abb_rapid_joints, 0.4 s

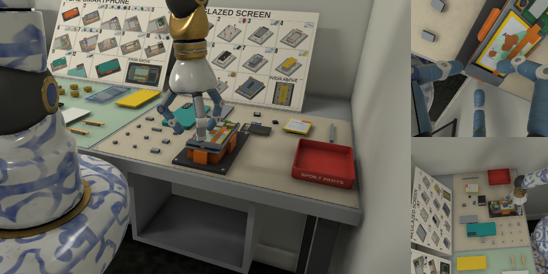R joints -32 3 -50 137 -4 39 62, 342 -105 58, 2 -9 -100, 23 -97 9, 53, tips 0 -34 136, 30 17 136, -30 17 136. Torso joints 433. Base. Camera -152 -419 324, 78 46 -42, 52 -85 3
MoveAbsJ [-32.3,3.0,-50.0,136.5,-3.6,39.1,61.7], vmax, fine, tool0;
g_MoveTo 53.4;
Set_thumb [0.0,-34.0,136.0];
Set_index [30.4,17.4,136.3];
Set_middle [-30.4,17.3,136.3];
Set_torso [433.2];
Set_base [0.0,0.0,0.0];

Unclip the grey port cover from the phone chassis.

MoveAbsJ [-32.1,3.2,-50.1,138.1,-3.4,37.4,63.2], vmax, fine, tool0;
g_MoveTo 41.4;
Set_thumb [0.0,-27.5,132.4];
Set_index [24.1,14.2,132.7];
Set_middle [-24.1,14.1,132.8];
Set_base [0.0,-0.1,0.0];
